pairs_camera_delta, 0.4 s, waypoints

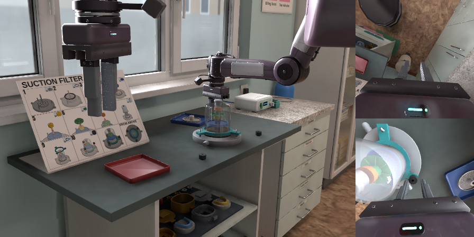R 153 -16 1491, -1 97 24, -59 -20 78, 32. L -115 -20 554, -1 97 25, -37 23 -90, 30. Base. Camera 438, 1 -97 -25

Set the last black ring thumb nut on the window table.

R: position x=+0 y=+0 z=+0 rotation rx=-0.3 ry=+49.1 rz=+12.5 | L: position x=+0 y=+0 z=+1 rotation rx=+0.1 ry=+0.0 rz=-0.1 | base forward=+0 left=+0 turn_left=+0.0
